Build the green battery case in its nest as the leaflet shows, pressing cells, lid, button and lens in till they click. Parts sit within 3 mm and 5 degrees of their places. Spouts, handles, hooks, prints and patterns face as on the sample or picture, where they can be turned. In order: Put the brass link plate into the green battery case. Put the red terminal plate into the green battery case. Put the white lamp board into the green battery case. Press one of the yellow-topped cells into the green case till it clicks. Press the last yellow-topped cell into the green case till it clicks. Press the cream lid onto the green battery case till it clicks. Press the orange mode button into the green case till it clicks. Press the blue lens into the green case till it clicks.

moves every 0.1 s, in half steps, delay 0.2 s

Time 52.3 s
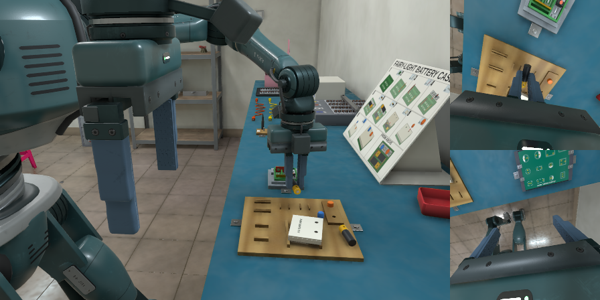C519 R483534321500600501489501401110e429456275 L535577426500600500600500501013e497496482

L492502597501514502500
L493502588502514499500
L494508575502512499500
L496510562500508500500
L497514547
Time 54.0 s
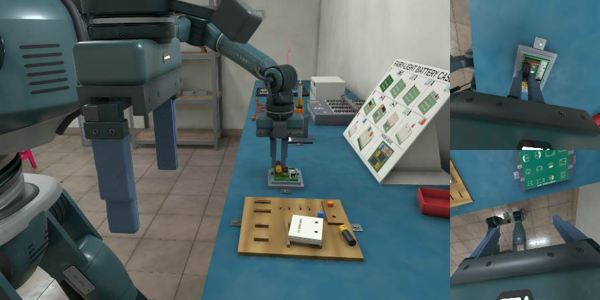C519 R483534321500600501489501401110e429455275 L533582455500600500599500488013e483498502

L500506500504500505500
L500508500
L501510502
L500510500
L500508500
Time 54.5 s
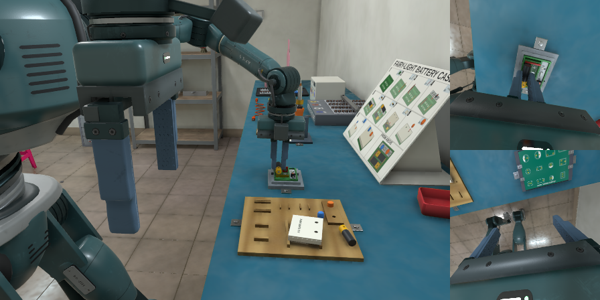C519 R483534321500600501489501401110e429455275 L533583455497600502599503488013e484499501

L500508500
hold
hold
L500500500
hold
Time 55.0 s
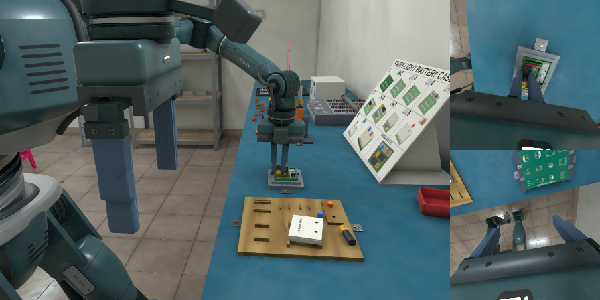C519 R483534321500600501489501401110e429455275 L533585455497600502599503488013e484499501

hold
L500500500500500500510
L500500500500500500507
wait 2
L500496500
L500488500
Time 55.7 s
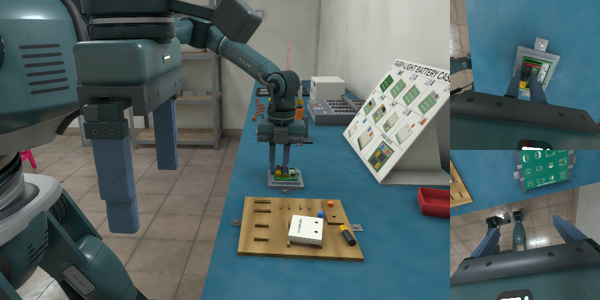C519 R483534321500600501489501401110e429455275 L533585455498600502599503488020e484499501

L500484500
L500486500
L500490500
hold
hold
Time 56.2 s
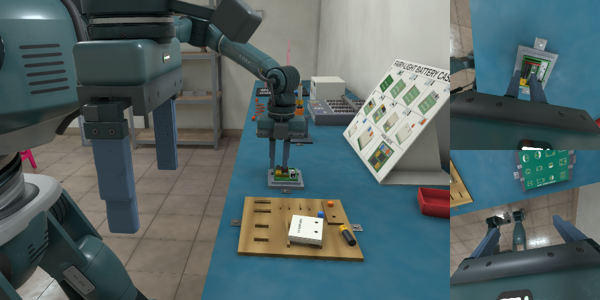C519 R483534321500600501489501401110e429455275 L533582455498600502599503488020e484498501

L500502500500500500480
hold
L500500500
hold
L500500500
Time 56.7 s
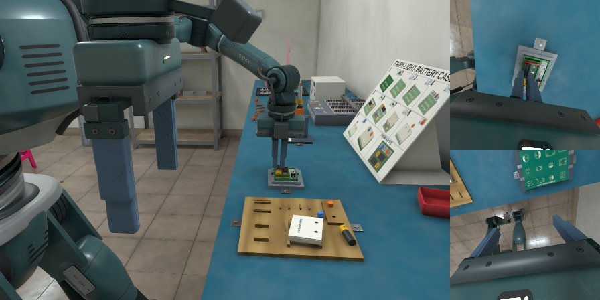C519 R483534321500600501489501401110e429455275 L533582455498600502599503488000e484498501

L500506500
L500510500
L500512500e505496494
L500512500e505496494
L500514500e503506497
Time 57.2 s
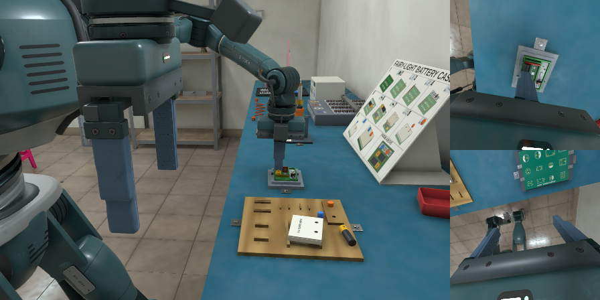C519 R483534321500600501489501401110e429455275 L533583455498600502599502488000e484498501

L498518501e503508497
L498524501
L498526501
L498526501
hold
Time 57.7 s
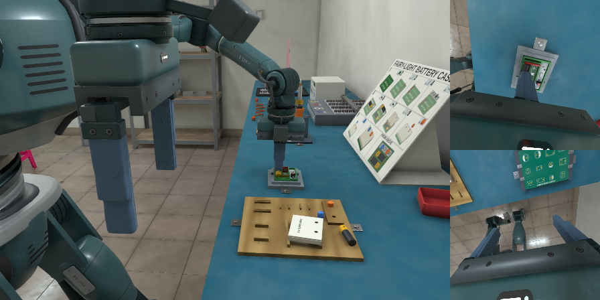C519 R483534321500600501489501401110e429455275 L533584455498600502599502488000e484498500

hold
hold
L498526501
L498530501
L498534501
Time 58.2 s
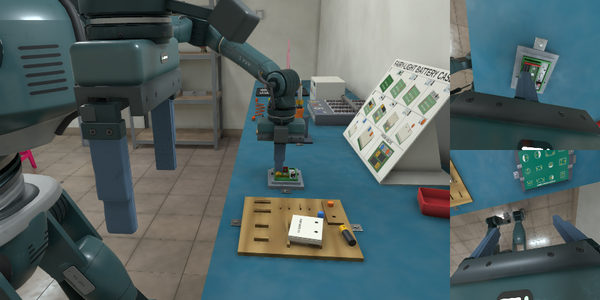C519 R483534321500600501489501401110e429456275 L533584455498600502599502488000e485499500

L496536501
L496540501
L496544501
hold
hold
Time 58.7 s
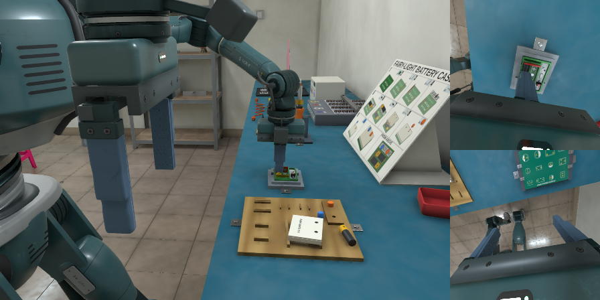C519 R482534321500600501489501401110e429455275 L533585455499600502599502488000e485499500

L496522501
L496502501
L498490499
L500478494
L506466473
L515464452500498500524
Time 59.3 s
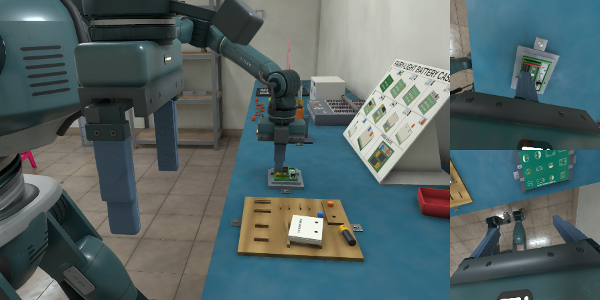C519 R483534321500600501489501401110e429456275 L533583455497600502599503488000e484498501

L524474428500496500500
L529488410498496499500
L529498401498496499500e550500424
L529500401e546500419
L529500401499496498500
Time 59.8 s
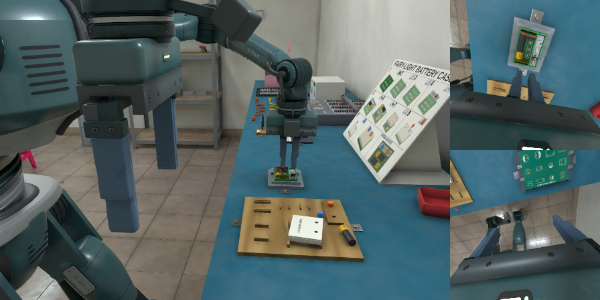C519 R483534321500600501489501401110e429455275 L538577438498600501599502490023e494496487

L530502401499496498500
L530500401498496499500
L529500401498496499500
L528502406499496498500
L526502413499496498500
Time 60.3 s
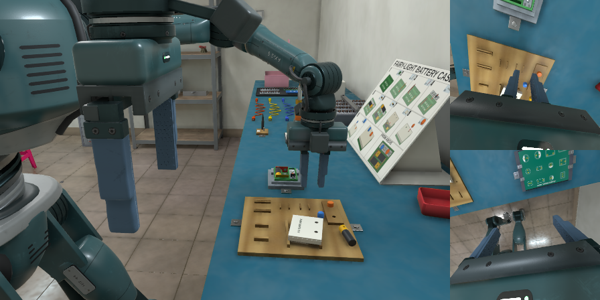C519 R483534321500600501489501401110e429455275 L547577409499600500600501494024e503499464

L524504426
L519506438499498498500
L513512454499498498500
L509514468
L506514484
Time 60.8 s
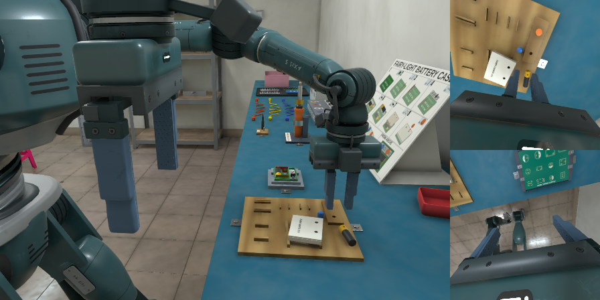C519 R483534321500600501489501401110e429455275 L552578391499600500600501497024e505504444

L504510493
hold
L500504500
hold
L500502500
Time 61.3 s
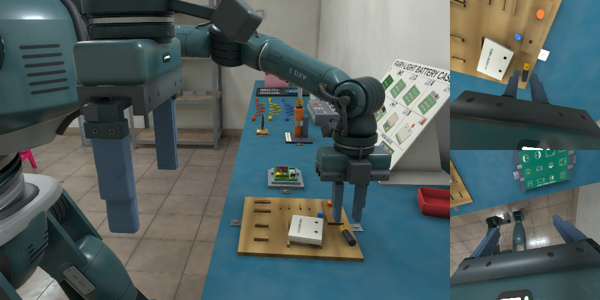C519 R483534321500600501489501401110e429455275 L553580387500600500600500497024e504506440

hold
hold
L500504500500498500500
L501510498500494500500
L503516497500490500500
L503522497500488500500
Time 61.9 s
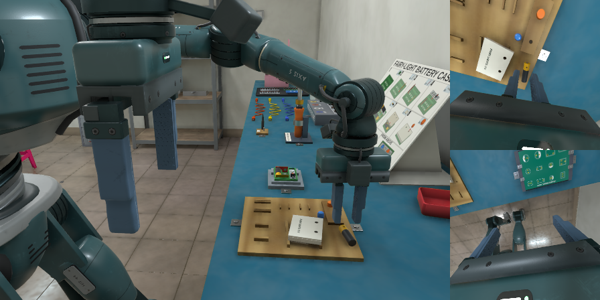C519 R483534321500600501489501401110e429455275 L553582387500600500600500499024e504507440

L502524499500492500500
L500524500500496500500
L500516500
L500508500
L500504500
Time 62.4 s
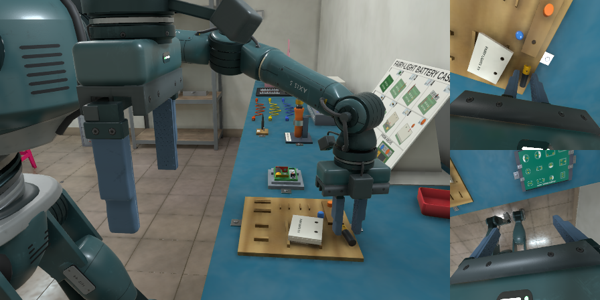C519 R483534321500600501489501401110e429455275 L554587387500600500600500505024e504511438

hold
hold
L500500500500500500485
hold
hold
hold
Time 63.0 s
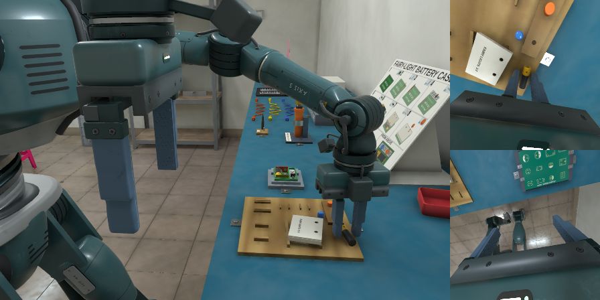C519 R483534321500600501489501401110e429455275 L554588387500600500600500505020e503511438

hold
hold
L500488500500500500495
L501476502500500500504
L497458511500502500500
L494448527500504500500
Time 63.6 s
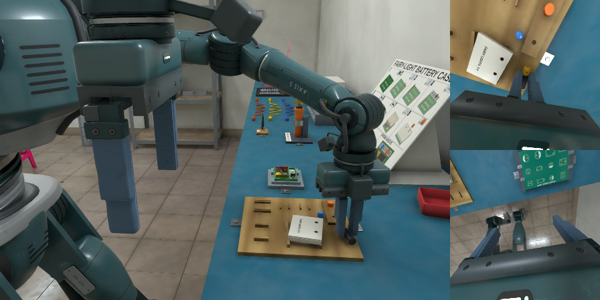C519 R483534321500600501489501401110e429455275 L554584387500600500600500505013e504509439

L486458558500506500500
L481476587498506501500e500460596
L477492603498506501500e491466607
L475496604501508502500e484478599
L473500602502508501500
